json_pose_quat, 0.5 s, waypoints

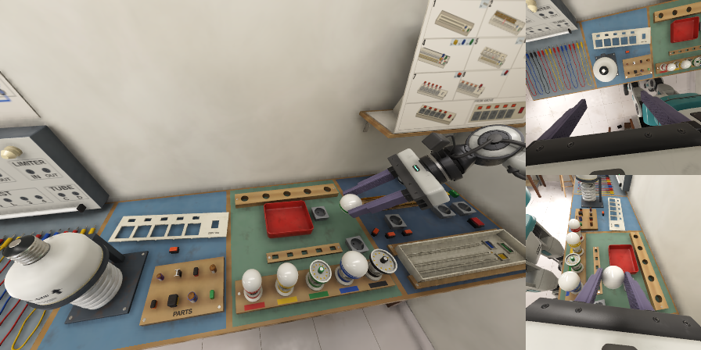R 418 -266 180, 15 67 -73, 98 -21 1, 51. L 268 350 450, 0 0 -100, 0 -100 0, 128. Base. Head -6 43. Camera 152 -8 549, 73 -7 -68, -10 -99 0
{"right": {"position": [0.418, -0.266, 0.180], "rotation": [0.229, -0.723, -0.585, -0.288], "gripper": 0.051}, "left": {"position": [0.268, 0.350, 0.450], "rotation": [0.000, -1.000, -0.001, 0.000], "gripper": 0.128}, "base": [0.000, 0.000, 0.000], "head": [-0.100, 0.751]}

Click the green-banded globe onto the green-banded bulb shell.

{"right": {"position": [0.308, -0.172, 0.159], "rotation": [0.300, -0.474, -0.808, -0.178], "gripper": 0.042}}
